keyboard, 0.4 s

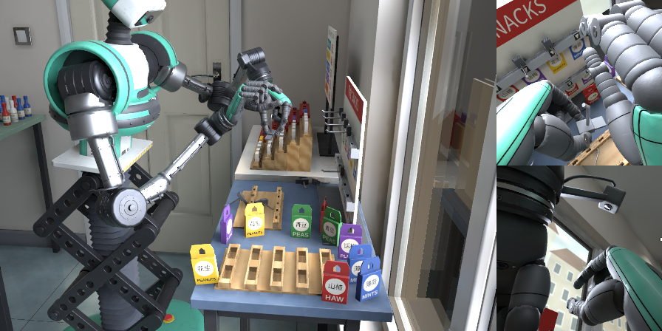R 75 227 1176, 96 -1 -29, -5 -99 -13, 6, tips 15 32 124, 16 62 125, 6 44 74, -10 40 66, -22 39 60. L 67 333 1232, -18 94 -28, -93 -6 37, 6, tips 15 -32 124, 15 -62 125, 6 -45 63, -10 -42 56, -22 -41 51. Base. Camera 583, 0 33 94, 100 0 0

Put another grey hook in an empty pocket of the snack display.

R> d50 s43 k12 q18 l2 x1 L> d8 r34 s8 i4 e13 l12 x6
